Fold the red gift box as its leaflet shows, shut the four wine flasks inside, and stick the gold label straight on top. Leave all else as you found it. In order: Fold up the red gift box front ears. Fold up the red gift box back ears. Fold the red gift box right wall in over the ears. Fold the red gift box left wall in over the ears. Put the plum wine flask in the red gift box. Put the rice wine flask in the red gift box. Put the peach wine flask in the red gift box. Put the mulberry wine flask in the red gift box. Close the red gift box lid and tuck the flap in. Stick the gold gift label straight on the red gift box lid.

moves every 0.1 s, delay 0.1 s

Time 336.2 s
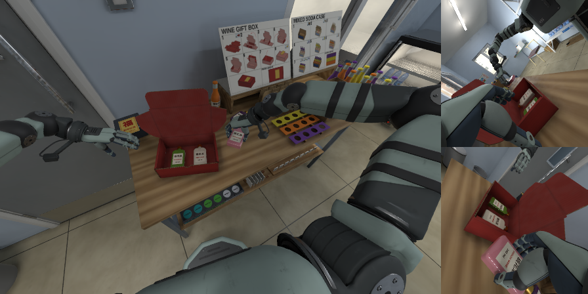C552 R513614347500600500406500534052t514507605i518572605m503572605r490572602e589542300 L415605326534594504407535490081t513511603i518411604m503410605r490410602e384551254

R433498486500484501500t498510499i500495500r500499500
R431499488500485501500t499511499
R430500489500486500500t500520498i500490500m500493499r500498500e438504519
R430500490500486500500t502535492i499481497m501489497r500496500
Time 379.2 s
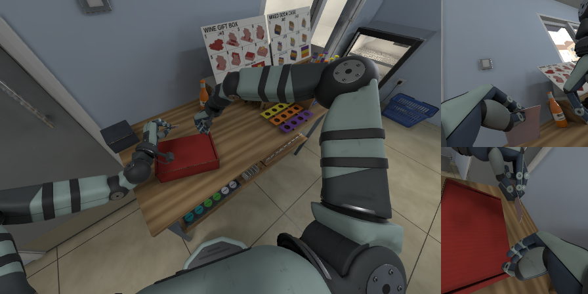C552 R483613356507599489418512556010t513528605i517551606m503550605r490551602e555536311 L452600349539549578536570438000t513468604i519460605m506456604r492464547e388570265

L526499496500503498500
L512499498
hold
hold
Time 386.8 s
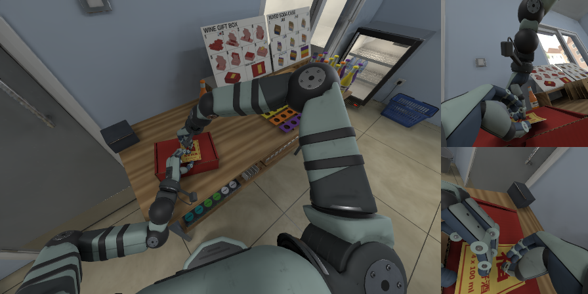C552 R466622344506599489418511556009t513528605i517549605m504549604r490551602e542540314 L469616326544548576535569437025t513482604i520445605m506444605r492466555e397618255

L484489491e485494483
L487491493
Rm499507503 L492494496
Ri500505501
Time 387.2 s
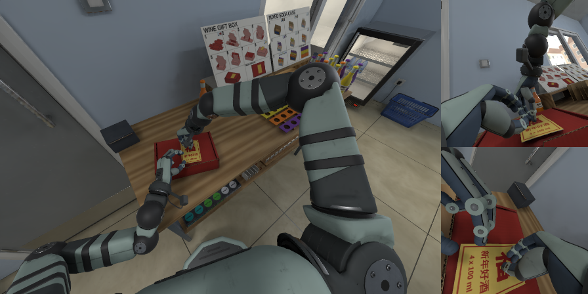C552 R466622345506599490418511557009t513528605i517549605m504549604r490551602e542540314 L464613323543548576535569437021t512478604i520445605m506444605r492466555e392617249

L499499500
Rm500508503
Ri501505502
hold
Rm499509504
L500500500
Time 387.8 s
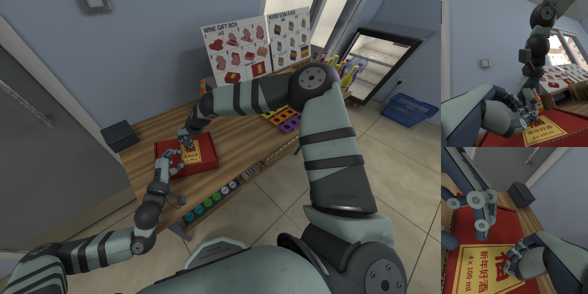C552 R466622345506599489418511557010t513528605i518550605m503550605r490551602e542540314 L462612323544548576535569437020t512477604i520445605m506444605r492466555e391616248

hold
Ri501506501
Rm500509503
L500500500
Ri500505501
R501505501
R500505502499499499500
R500505503499498499500
R500505503500498499500
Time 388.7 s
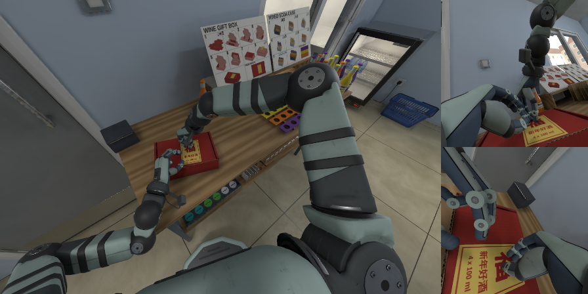C552 R466622345507599489418511556010t513528605i518551605m503550605r490551602e542540314 L462612323544548576535569437020t512477604i520445605m506444605r492466555e390616248

R500505503500498499500i500505502m499510504
R500505503500498499500
R500505503499498500500
R500505503499498500500
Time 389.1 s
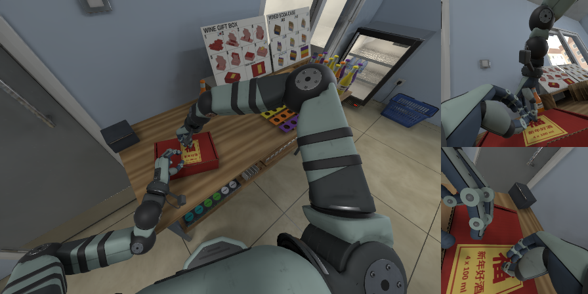C552 R465622346507599490416512554010t513528605i518550605m503550605r490551602e541540314 L462612323544548576535569437020t512477604i520445605m506444605r492466555e390616248

R500505503i500507501
R500505502500499499500m500510504
hold
hold
